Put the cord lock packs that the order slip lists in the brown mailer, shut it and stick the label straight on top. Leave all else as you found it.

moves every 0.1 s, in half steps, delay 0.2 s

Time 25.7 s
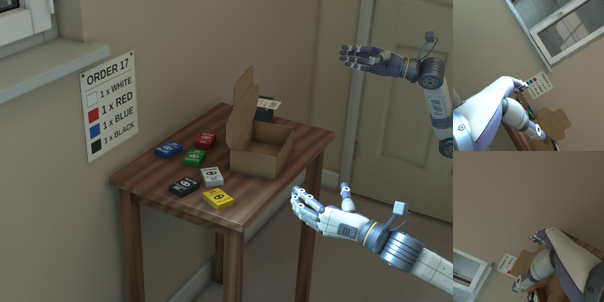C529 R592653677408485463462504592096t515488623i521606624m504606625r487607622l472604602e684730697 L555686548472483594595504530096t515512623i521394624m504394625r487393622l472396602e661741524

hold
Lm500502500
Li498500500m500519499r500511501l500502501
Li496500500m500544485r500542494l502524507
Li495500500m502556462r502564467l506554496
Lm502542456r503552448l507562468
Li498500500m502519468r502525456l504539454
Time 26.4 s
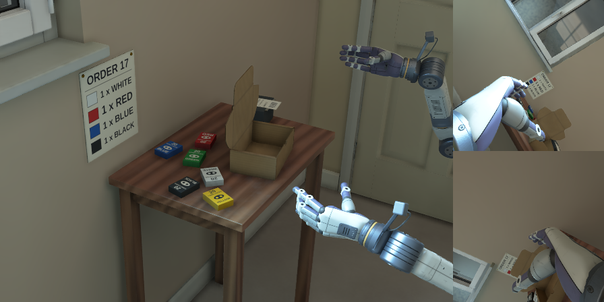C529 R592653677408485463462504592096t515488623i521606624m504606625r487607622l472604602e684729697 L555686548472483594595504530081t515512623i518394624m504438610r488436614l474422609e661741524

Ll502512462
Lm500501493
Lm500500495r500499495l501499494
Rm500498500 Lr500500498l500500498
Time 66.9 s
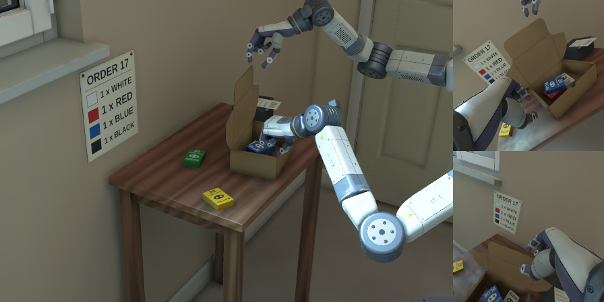C529 R521658673464588469408474530015t515525624i515568625m506544575r490540566l479539560e616672718 L532701625484594531581530450016t515475625i515432625m507456574r490460566l478461560e587705532

R482500499505502503500 L478502526507466481500
R484500499504502501500 L478502526507466481500
R486502498504502501500 L479502523505466481500
R488502498504502501500 L483504519503470483500
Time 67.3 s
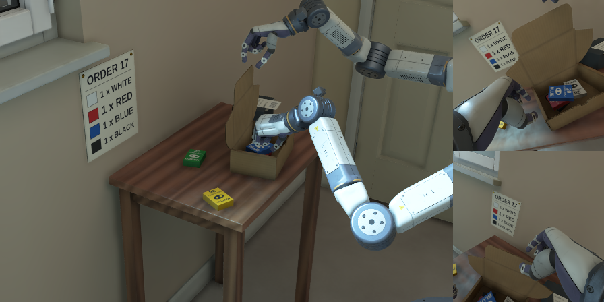C529 R517658673463589473409471531015t515525624i515568625m506544575r490540566l479539560e614671716 L527701631490594533594519473016t515475625i515432625m507456574r490460566l478461560e584705543

R490502500 L486504516502476488500
R494500499502500502500 L491502509501486494500
hold
hold
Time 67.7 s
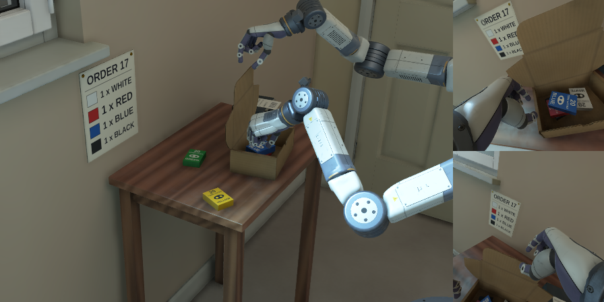C529 R515658673462589475410470531015t515525624i515568625m506544575r490540566l479539560e613670715 L525702634493594533599511489016t515475625i515432625m507456574r490460566l478461560e583704551

hold
hold
R500520500t500505500i500496500 L500518500
R502540500 L500534500
R500546500t500501500i500499500 L500538500
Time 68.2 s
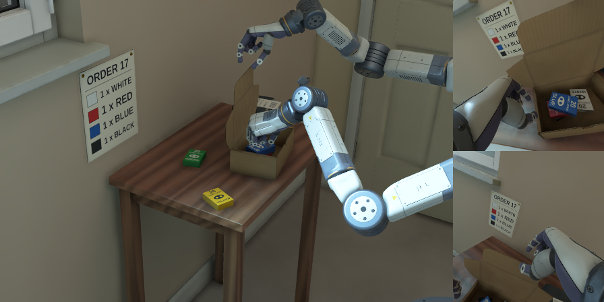C529 R515658672461589475410469531015t515525624i515568625m506544575r490540566l479539560e614671715 L524702634493594533599511490016t515475625i515432625m507456574r490460566l478461560e583704551

R500536500t500505499i500494499m500500499r500500499l500500499 L500528500
Rt500499500i500499500m500500499r500501500l500499500 L502516500
R502506500t500505499i500494499r500500499l500500499
Rt500509498i501491497m500500497r500500497l500500497
